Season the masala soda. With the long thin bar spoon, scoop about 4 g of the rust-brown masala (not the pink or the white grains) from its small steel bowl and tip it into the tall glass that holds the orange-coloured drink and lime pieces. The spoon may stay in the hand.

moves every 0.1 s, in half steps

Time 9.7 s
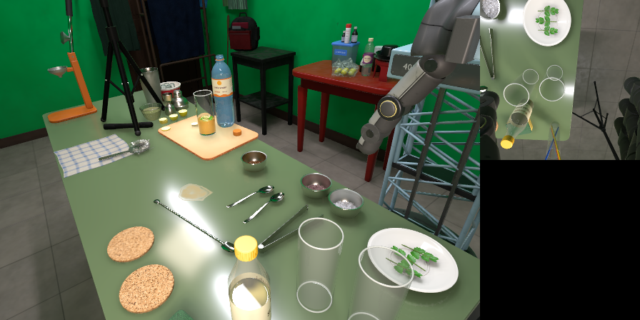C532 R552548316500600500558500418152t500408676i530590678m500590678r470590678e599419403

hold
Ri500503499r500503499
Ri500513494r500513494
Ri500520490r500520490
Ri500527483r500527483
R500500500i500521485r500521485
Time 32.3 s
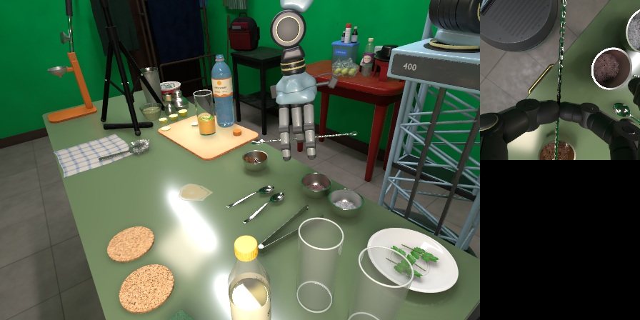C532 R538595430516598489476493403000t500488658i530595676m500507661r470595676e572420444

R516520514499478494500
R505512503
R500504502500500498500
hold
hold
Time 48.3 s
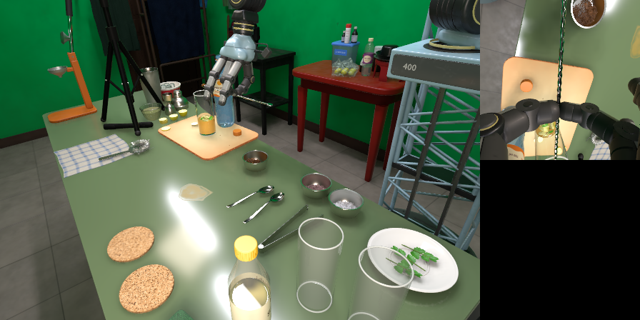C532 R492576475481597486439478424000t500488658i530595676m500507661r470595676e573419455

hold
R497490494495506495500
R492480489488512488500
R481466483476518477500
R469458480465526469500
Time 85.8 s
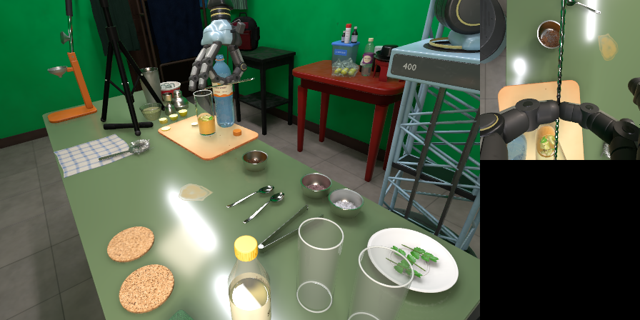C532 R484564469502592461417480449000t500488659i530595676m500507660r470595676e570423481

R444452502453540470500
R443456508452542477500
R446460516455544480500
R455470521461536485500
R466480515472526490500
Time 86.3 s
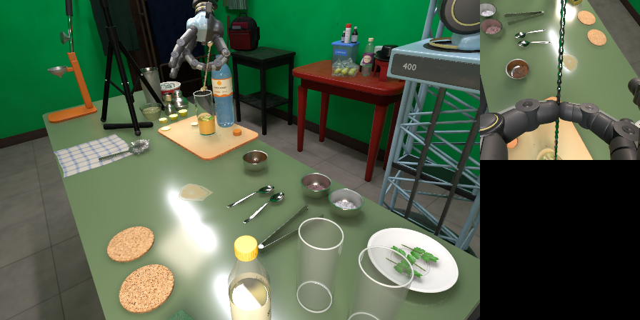C532 R471554472498572430402485486000t500488659i530595676m500507660r470595676e562434496

R482484505483514494500
R499482492
R523480474498494498500
R548478453498484500500
R577488432498470500500
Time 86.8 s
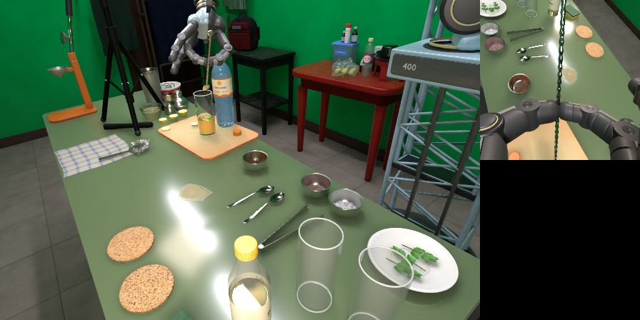C532 R476549466502568427402486484000t500488659i530595676m500507660r470595676e564433497

R603504418498458498500
R615528419497446496500
R616546424497438496500
R610562436497434494500
R605570440497430494500
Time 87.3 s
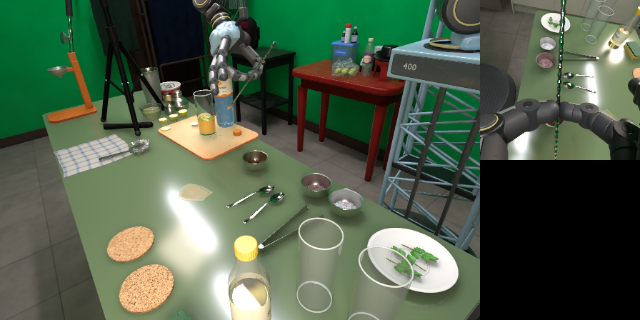C532 R505559447539566435422487439000t500488659i530595676m500507660r470595676e562432490

R597574445497432494500
R590574449497434496500
R578566452499444496500
R564556454500456498500e464528449
R549544461500470500500
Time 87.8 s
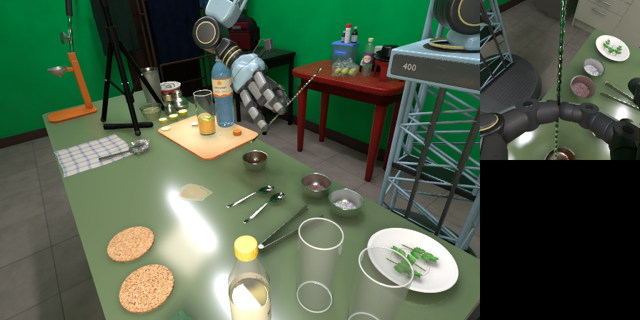C532 R526575434567563460459486410000t500488659i530595676m500507660r470595676e551441480

R532528471500482500500
R516514486502492500500
R507506495
hold
hold
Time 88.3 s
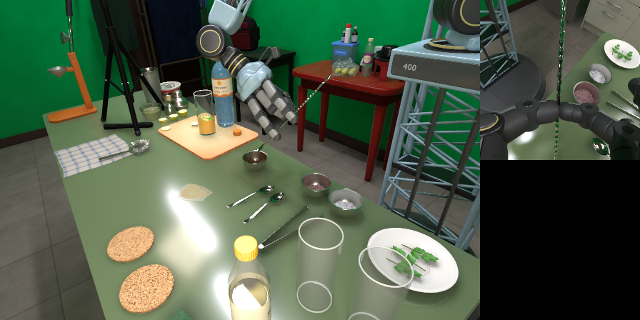C532 R529578432569563465464487407000t500488659i530595676m500507660r470595676e549442476

hold
hold
hold
R496524499500498498500
R492548497501496496500
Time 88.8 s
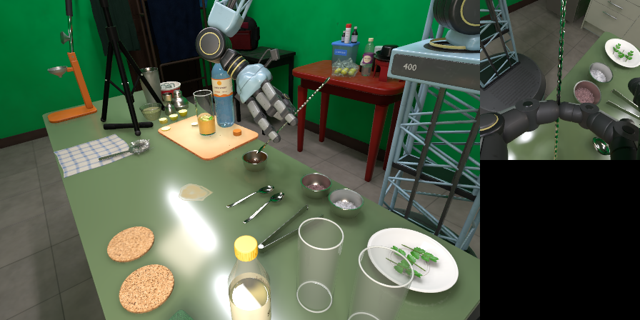C532 R529581431570562465465488407000t500488659i530595676m500507660r470595676e548444476

R490558499
R492552501
R504544499502500512500
R510538497506500527500
R512528496507500535500
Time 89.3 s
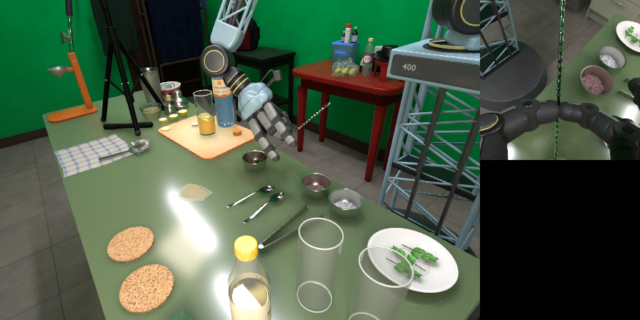C532 R529594431564570468467487406000t500488659i530595676m500507660r470595676e543449475

R508526499507500533500
R502526502506500529500
R502526502506500529500
R516526498507500535500
R527528494508500541500
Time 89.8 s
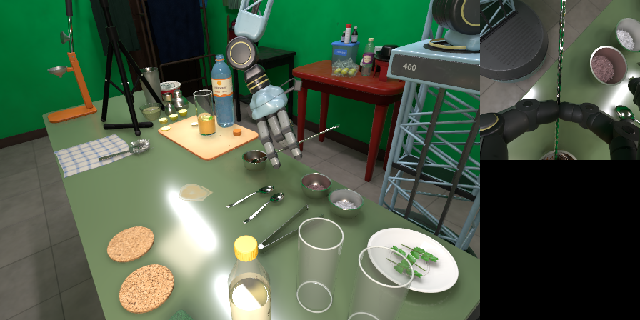C532 R531601431540587473471484406000t500488659i530595676m500507660r470595676e550440473

R531530493508500543500
R527530494508500543500
R520528495508500539500
R514520498507500533500
R506508499505500520500
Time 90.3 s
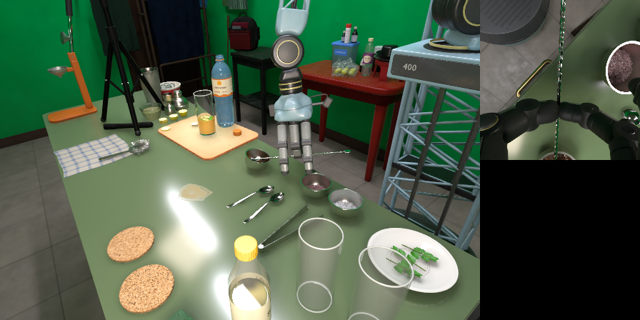C532 R536608430509597479477482404000t500488659i530595676m500507660r470595676e557432468

R496498501503500506500
R490492501500500498500
R490492501499500496500
R496492503500500500500
R502492500501500504500
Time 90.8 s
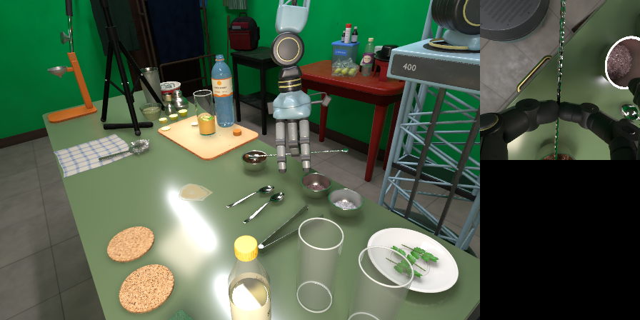C532 R534607430509597479477482404000t500488659i530595676m500507660r470595676e559430467

R506492499501500506500
R506494499
R508494497501500506500
R508492499501500508500
R506484501504500512500
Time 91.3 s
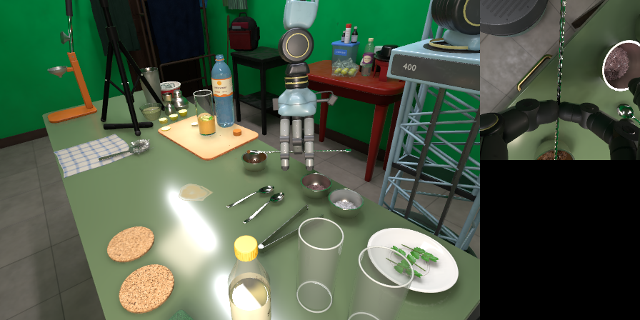C532 R536605430503598480478482404000t500488659i530595676m500507660r470595676e562427466

R501476506504502512500
R490466514501506510500
R479458525501508508500
R463452536503510508500
R451448541503514506500
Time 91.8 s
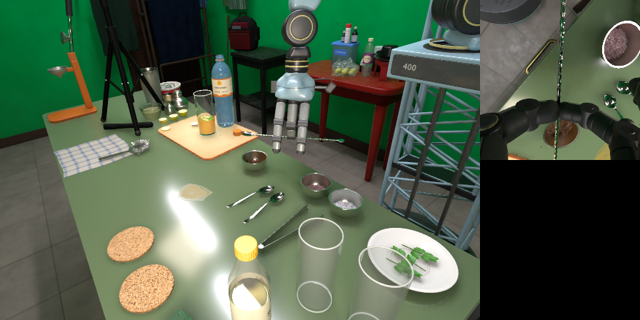C532 R530595436494598483474482405000t500488659i530595676m500507660r470595676e572420466

R446446548503516506500
R444448557503518506500
R444450559503518508500
R444452557503518508500
R444456559503518506500
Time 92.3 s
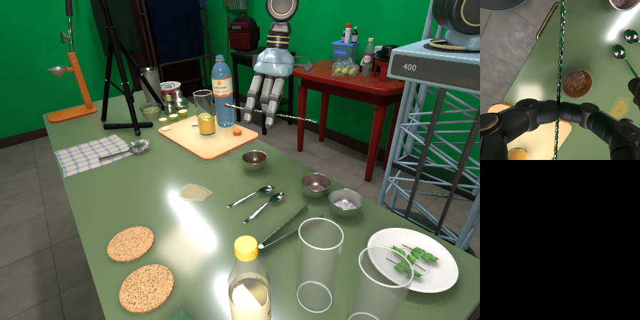C532 R515581451486598487460482410000t500488659i530595676m500507660r470595676e582413468

R442464559503518504500
R440472559501518504500
R440480557500518502500
R442490559500520500500
R443498555500518498500
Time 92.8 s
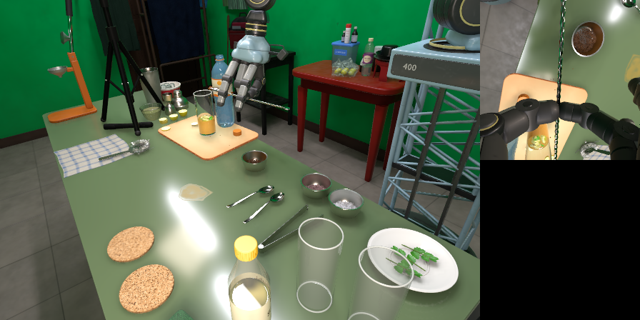C532 R500576466483598490445482418000t500488659i530595676m500507660r470595676e581414471

R453502549500514498500
R461500540500512500500e479514505
R473500526500508500500e484510500
R482498515500504500500e490506499
R491500507500502500500
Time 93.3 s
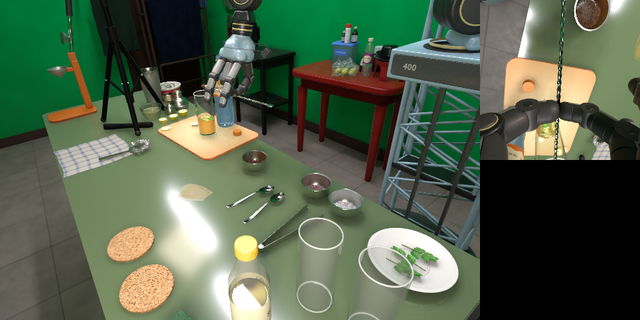C532 R492576474483598490439482423000t500488659i530595676m500507660r470595676e576417473

hold
R502500500
hold
hold
hold
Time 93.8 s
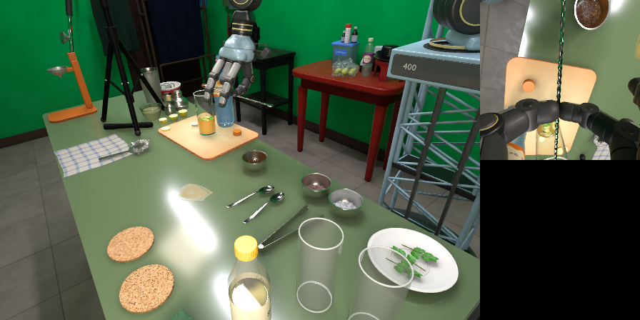C532 R492576474483598490439482423000t500488659i530595676m500507660r470595676e576417473

R495492495495504495500
R491480491486510488500
R480466487476520477500
R469456482467528468500
R457448484458532464500
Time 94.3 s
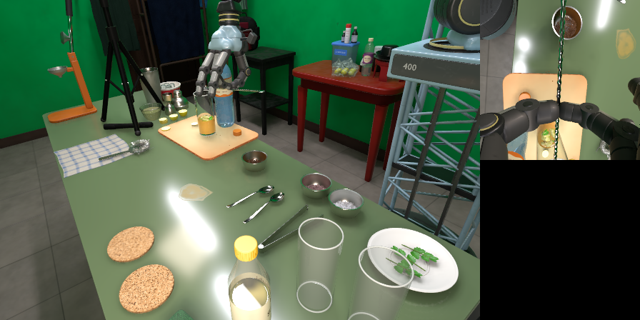C532 R488568470498596474424481437000t500488659i530595676m500507660r470595676e573420477

R452446489454534464500
R447450500453538468500
R444454504454542474500
R443458510454544478500
R446462518457542482500
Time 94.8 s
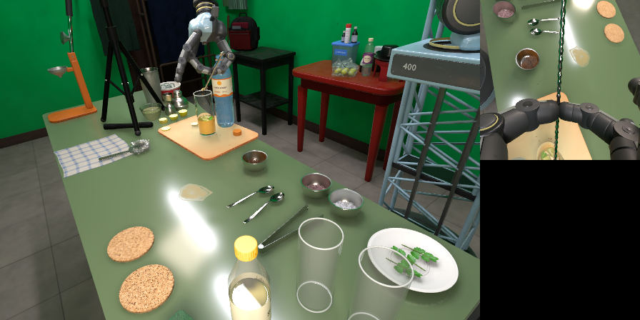C532 R474556470503579438404484475000t500488659i530595676m500507660r470595676e563431491

R458474518466532487500
R473482512477520491500
R490484499487510496500
R504482485494502499500
R527478464498494500500
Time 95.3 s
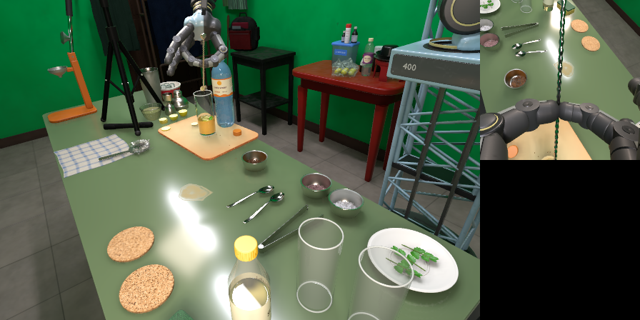C532 R470551470499569427401487489000t500488659i530595676m500507660r470595676e562436498

R550480442498488500500
R575492420498482498500
R592512408498478498500
R598536407496472499500
R598554411495468497500
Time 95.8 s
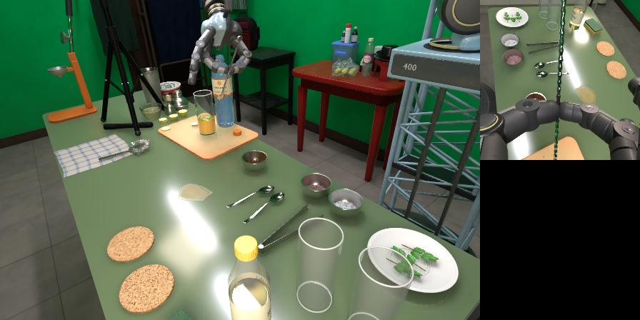C532 R492553449513567427405487471000t500488659i530595676m500507660r470595676e567428492

R595566417495466497500
R591572420497466496500
R590572422497466496500
R584570425497468496500
R571562431498474498500
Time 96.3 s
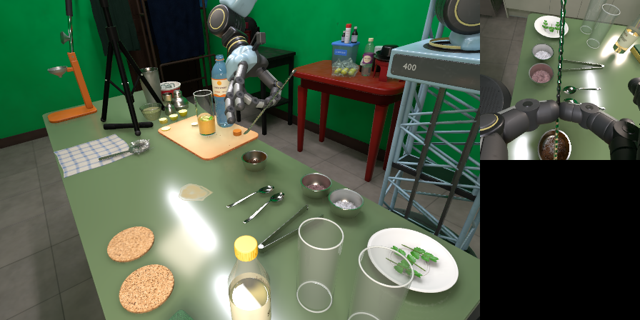C532 R515572428536564432417488445000t500488659i530595676m500507660r470595676e559434487

R560550441500482498500
R542534457500488500500
R526522472500492500500
R512510486
hold
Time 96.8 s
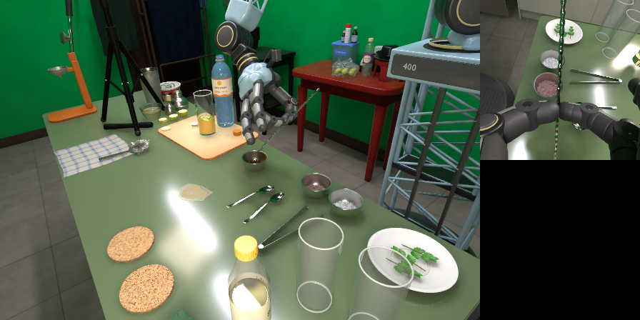C532 R523578420542563435422488439000t500488659i530595676m500507660r470595676e554438483

R500498500
hold
hold
hold
hold
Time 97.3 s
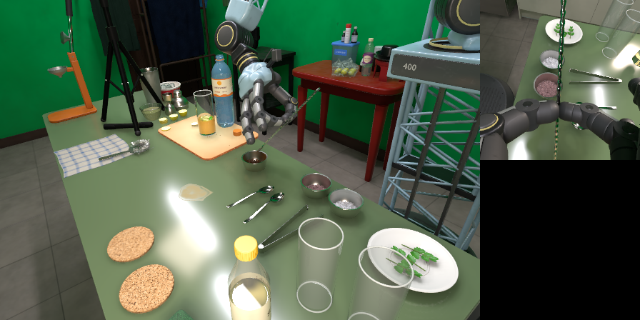C532 R523578420542563435422488439000t500488659i530595676m500507660r470595676e555437483

hold
R498522502496504501500
R494546503494506501500
R493558507494506499500
R493552507
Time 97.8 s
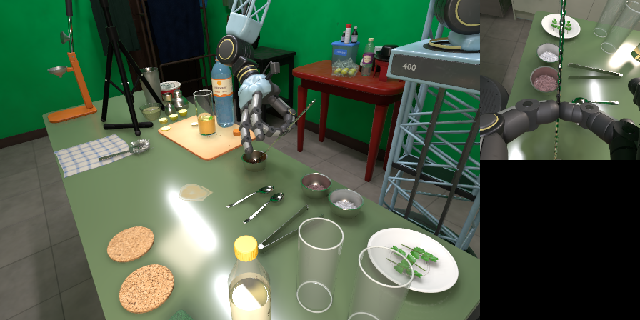C532 R522587421540561431420486442000t500488659i530595676m500507660r470595676e550444487

R502544500509500509500
R509538493519500521500
R511530490524500527500
R507526495524500525500e520462455
R502526498521500521500
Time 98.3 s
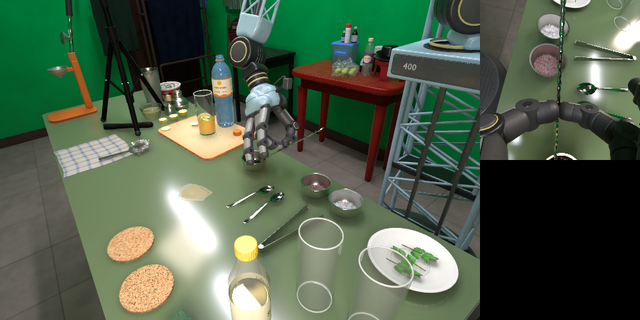C532 R523596420528577443423483439000t500488659i530595676m500507660r470595676e551441481

R503526495521500521500
R511526490524500525500
R520528483529500530500
R523530478531500534500
R523530480531500532500
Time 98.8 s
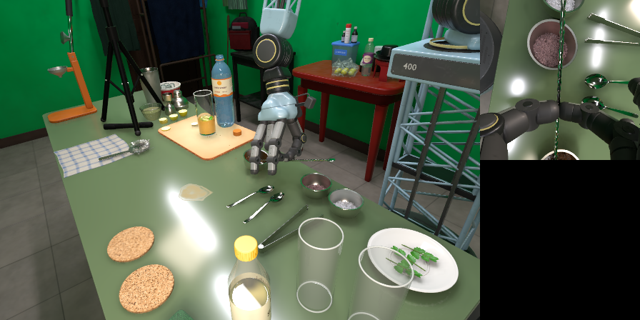C532 R526604417507592462427479435000t500488659i530595676m500507660r470595676e555434470

R516528486528500528500
R512522488524500525500
R505510495514500514500
R498498502
R493492507500500498500
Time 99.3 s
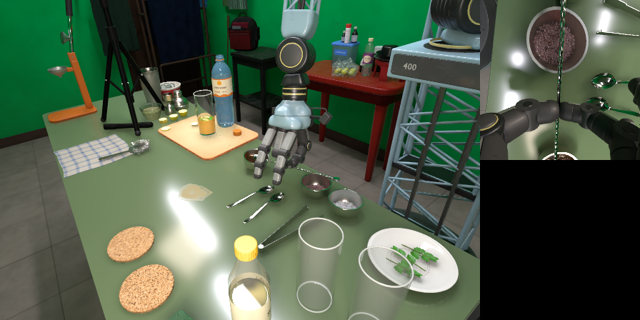C532 R527608416494597475430478432000t500488659i530595676m500507660r470595676e557431458

R493492507498500498500
R496492503500500500500
R500492500503500504500
R503494495505500503500
R505496495505500503500
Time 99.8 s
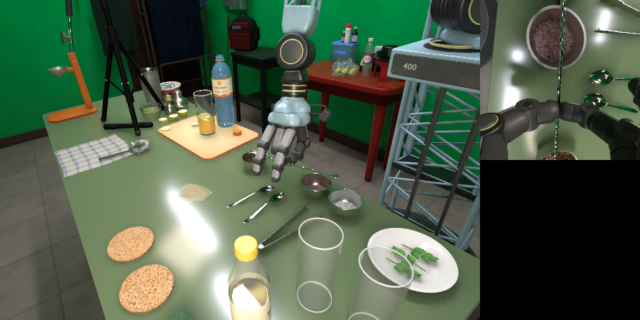C532 R527606416493597477430478432000t500488659i530595676m500507660r470595676e559429457

R505494493505500505500
R507490495505500505500
R506484497507500507500
R503476504507500507500
R492466515507498507500
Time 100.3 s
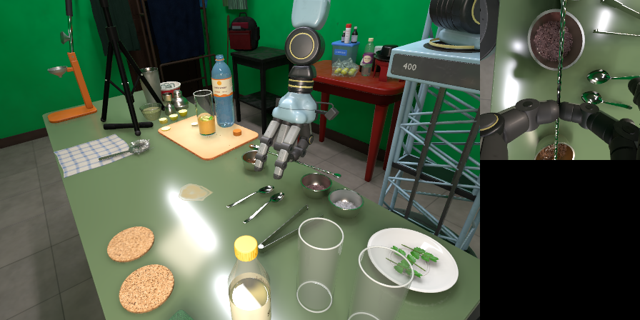C532 R527602416487598482432478430000t500488659i530595676m500507660r470595676e564425451

R480458531507498507500
R468452547505498505500
R460450560505498503500
R454448573505498505500
R452448576505498505500
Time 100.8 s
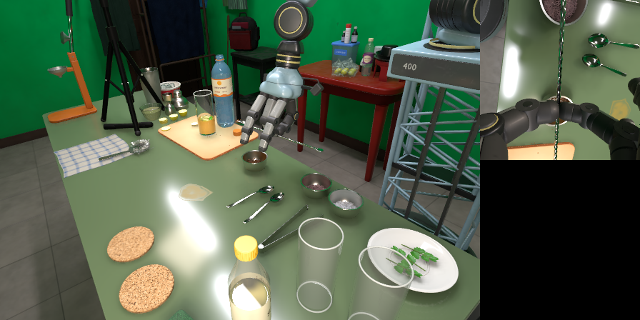C532 R518589431483597485434478428000t500488659i530595676m500507660r470595676e575417451

R453448578505498505500
R451450580507496505500e530482510
R451456580505496505500e522488511
R453464578505496503500e511494519
R451472580e500500528
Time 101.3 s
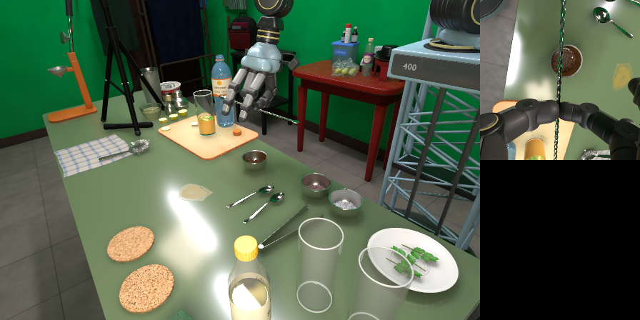C532 R506578451480597488438478425000t500488659i530595676m500507660r470595676e582413456

R449480580502498502500e491506534
R453490578500498500500e481512537
R456496573500496498500e475516536
R461500564e474516532
R469500549e480514527
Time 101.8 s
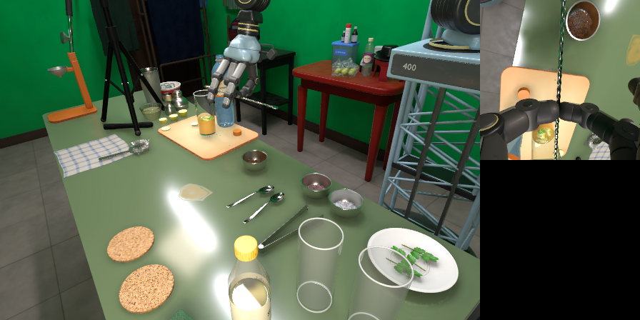C532 R495576470481597488439479424000t500488659i530595676m500507660r470595676e577416465

R481500533498500500500e486510518
R487500522
R494500511
hold
hold
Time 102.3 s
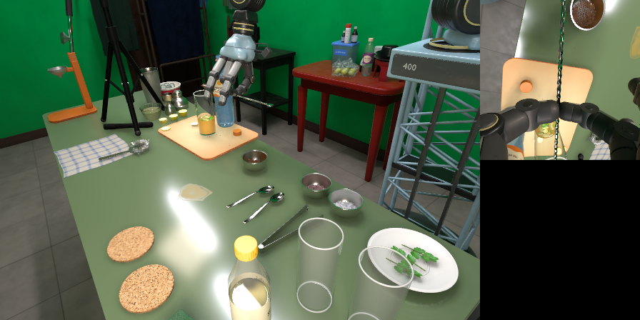C532 R492576474481597487439478424000t500488659i530595676m500507660r470595676e575417468

hold
hold
hold
R495492495495504495500
R491482491488510488500
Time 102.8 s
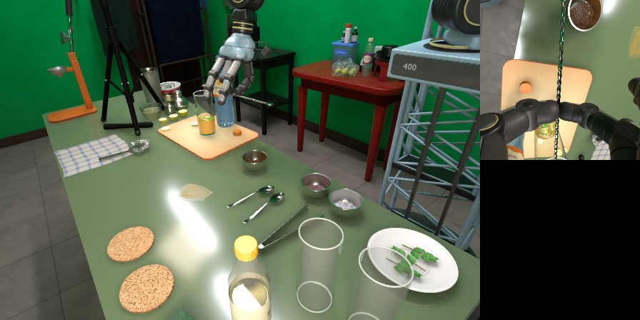C532 R492575473483597485437478426000t500488659i530595676m500507660r470595676e575417468

R480466487476518477500
R471456484465526469500
R460450488458532464500
R452448493456536464500
R445450498455538468500
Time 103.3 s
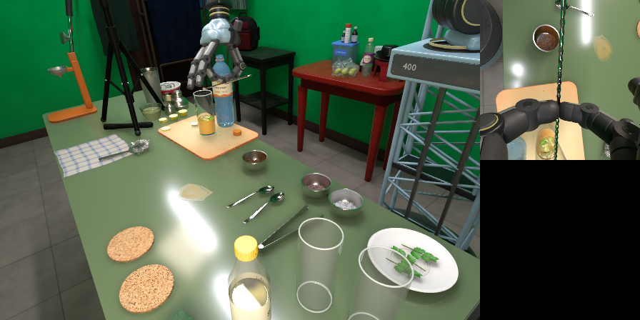C532 R483563470502590457415479452000t500488659i530595676m500507660r470595676e567423473

R444454504454542474500
R443460512454544478500
R448464518457542482500
R458472516466532487500
R473482512477522491500
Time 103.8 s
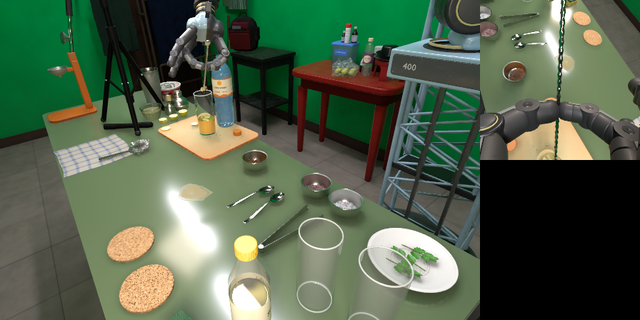C532 R470553472496571430402484489000t500488659i530595676m500507660r470595676e559433487

R490486501487510496500
R505482489494500499500
R526478470498488500500
R550478454498476500500
R580490440498460500500
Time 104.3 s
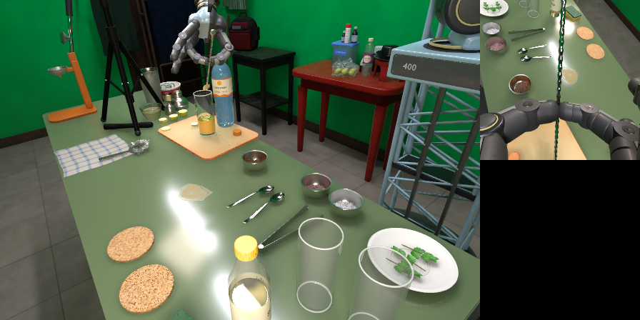C532 R477549465503568426403485481000t500488659i530595676m500507660r470595676e561432487

R602504435498448498500
R606518440497438496500
R600530451497434496500
R588540463497434496500
R579546472499434496500
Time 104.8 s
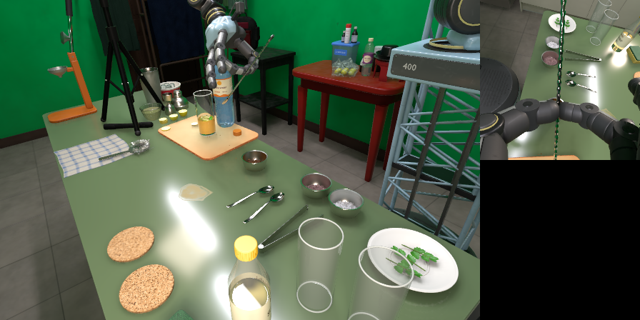C532 R502555453542566438426485434000t500488659i530595676m500507660r470595676e560432481

R570550478499434496500e460532461
R564550481499434496500
R558550483499434496500
R554550484501434496500
R548550483501438496500
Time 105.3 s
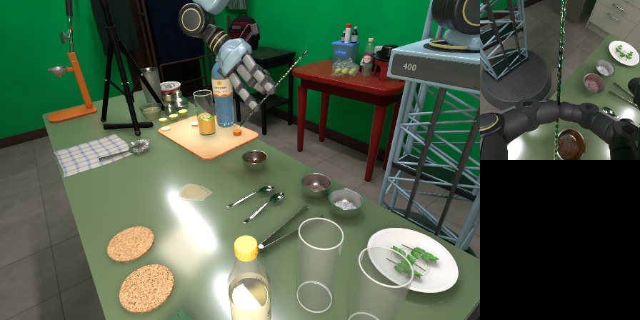C532 R519567449571564470473486405000t500488659i530595676m500507660r470595676e551439472

R541548478500442498500
R539546474500452498500
R536540471502462500500
R527530474502474500500
R516518484500484500500
